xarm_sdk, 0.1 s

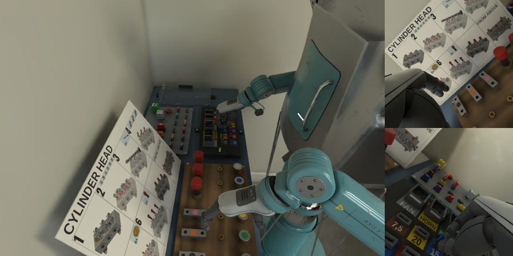R 312 -202 36, 10 -1 -99, 99 -10 10, 0, tips 15 42 123, 16 55 125, 7 45 63. L 305 274 147, -3 0 -100, -100 0 3, 96, tips 15 12 123, 21 -106 124, 4 -106 125. Base. Camera 374 547 647, 6 -76 -64, -100 -8 0
right.set_servo_cartesian([311.6, -202.0, 35.8, 174.1, -0.1, 84.4])
right.set_gripper_position(0)
right.move_thumb(15.0, 42.0, 123.2)
right.move_index(16.2, 55.0, 124.9)
right.move_middle(6.8, 44.7, 63.5)
left.set_servo_cartesian([305.2, 274.3, 147.4, 178.4, 0.0, -90.0])
left.set_gripper_position(850)
left.move_thumb(15.1, 12.0, 123.1)
left.move_index(21.2, -105.7, 124.2)
left.move_middle(4.1, -106.2, 125.3)
base.move(0.0, 0.0, 0.0)

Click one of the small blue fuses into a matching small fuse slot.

right.set_servo_cartesian([309.5, -203.4, 25.1, 174.4, 0.0, 84.4])
right.move_thumb(21.0, 76.6, 103.5)
right.move_index(24.2, 20.4, 103.1)
right.move_middle(6.8, 44.7, 63.7)
left.set_servo_cartesian([305.8, 274.2, 147.3, 178.4, 0.0, -90.0])
